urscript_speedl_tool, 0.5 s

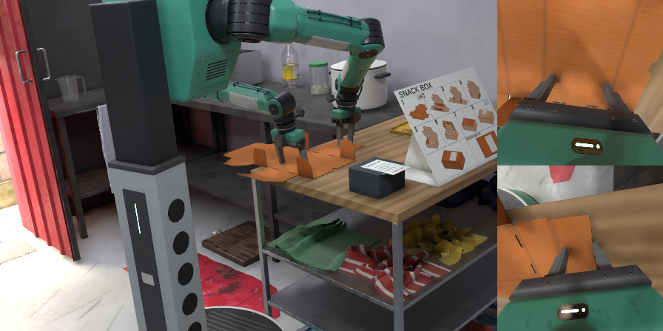R 294 612 2019, -9 100 -1, 74 7 67, 48. L 90 614 1828, 12 99 10, 66 0 -75, 96. Base. Camera 629, -3 32 95, 100 10 0

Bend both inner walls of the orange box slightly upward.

speedl(in_tool([0.001, -0.002, -0.028, 0.23, 0.00, 0.02]), a=5) # right
rq_move(148) # right
speedl(in_tool([0.000, 0.000, 0.000, 0.00, 0.00, 0.00]), a=5) # left
rq_move(31) # left
set_base([0.000, 0.000, 0.000])
